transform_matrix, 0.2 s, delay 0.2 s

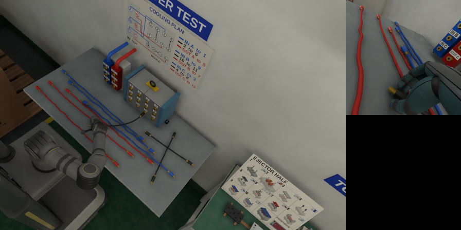R 359 43 16, -12 23 -97, 71 70 8, 23, tips 12 22 104, 18 58 105, 3 57 106. Base. Camera -60 -570 1392, 50 19 -84, 61 -77 19
matrix: -0.699 0.706 -0.117 0.359 0.673 0.704 0.227 0.043 0.243 0.079 -0.967 0.016; gripper: 0.023; thumb: 0.012 0.022 0.104; index: 0.018 0.058 0.105; middle: 0.003 0.057 0.106
base: 0.000 0.000 0.000

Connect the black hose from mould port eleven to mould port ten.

matrix: -0.698 0.706 -0.118 0.373 0.673 0.704 0.226 0.028 0.243 0.078 -0.967 0.018; gripper: 0.024; middle: 0.003 0.057 0.105
